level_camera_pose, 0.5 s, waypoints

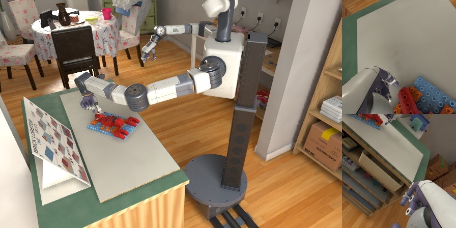R -158 761 1682, 0 100 0, -83 0 -56, 21, tips 17 22 107, 17 72 108, 6 44 74, -10 40 66, -21 39 60. L -415 823 1175, 35 92 -17, 63 -36 -68, 53, tips 15 -1 124, 15 -93 125, 6 -44 75, -10 -40 66, -22 -39 60. Base. Camera 888, 0 58 81, 100 1 0
R461690670500600500417500444021t500500500i500500500m500500500r500500500l500500500 L396706544535592483563464432053t500500500i500500500m500500500r500500500l500500500 B500500500

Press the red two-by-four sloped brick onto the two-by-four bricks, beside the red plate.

Rt500499500i499500500 L398709543535592483563464432052t500500501
